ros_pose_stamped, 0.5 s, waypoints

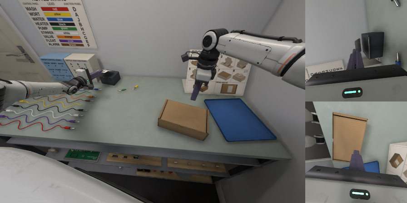R 583 -35 160, 0 -1 -100, 100 0 0, 0. L 671 620 134, 99 6 -15, -15 -2 -99, 0. Base. Head 20 45. Camera 147 28 520, 67 24 -71, 34 -94 0
right_pose: {position: {x: 0.5827, y: -0.0346, z: 0.1603}, orientation: {x: 0.707, y: 0.707, z: -0.002, w: 0.001}}
right_gripper: {position: 0.0000}
left_pose: {position: {x: 0.6712, y: 0.6202, z: 0.1340}, orientation: {x: -0.556, y: 0.516, z: -0.449, w: 0.472}}
left_gripper: {position: 0.0002}
base: {forward: 0.0000, left: 0.0000, turn_left: 0.000}
head: {pan: 0.347, tilt: 0.784}

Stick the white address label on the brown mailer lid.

right_pose: {position: {x: 0.5827, y: -0.0344, z: 0.1603}, orientation: {x: 0.707, y: 0.707, z: -0.002, w: 0.002}}
left_pose: {position: {x: 0.6161, y: 0.4261, z: 0.1349}, orientation: {x: -0.550, y: 0.525, z: -0.454, w: 0.464}}
base: {forward: 0.0001, left: 0.0001, turn_left: 0.000}
head: {pan: 0.344, tilt: 0.784}
